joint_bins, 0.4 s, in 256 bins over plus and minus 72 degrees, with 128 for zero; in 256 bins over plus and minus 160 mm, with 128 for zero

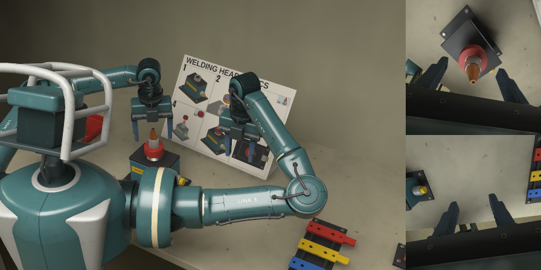R joints 16 98 19 119 -65 116 -124, 284 -397 220, 0 -1 -100, -35 -94 1, 54. L joints 109 -12 -82 68 -75 100 -86, 391 -147 188, 1 -1 -100, 20 -98 1, 85. Torso joints 313. Base. Camera -704 -343 999, 81 4 -59, 6 -100 2

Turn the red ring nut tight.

128 129 128 128 129 127 128 124 144 140 129 142 146 130 134 197 127 128 128 128
